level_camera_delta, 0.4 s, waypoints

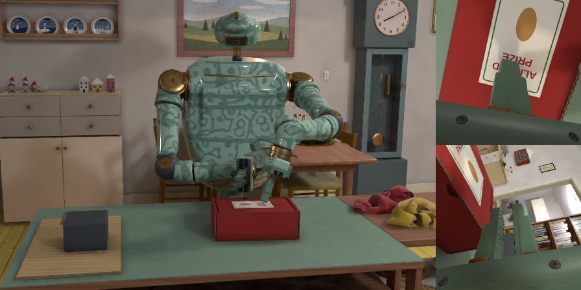R 68 418 1669, -23 0 -97, -1 -100 1, 12. L 139 442 1572, -33 92 -19, -14 16 98, 0. Base. Camera 545, 0 18 98, 100 -1 0

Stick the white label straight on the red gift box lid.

R500500500 L466492499500500500500 B500500500
